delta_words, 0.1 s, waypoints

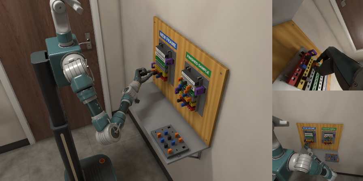R 68 858 1282, 88 -26 39, -41 0 91, 0, tips 15 35 124, 16 56 126, 6 45 63, -10 43 56, -22 41 51. Base. Camera 1974, -2 62 79, 100 3 0

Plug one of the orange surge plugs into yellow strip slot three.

R right 7 up 1 away 5 open 1t502517494i503482493m500500500r500500500l500500500 B500500500
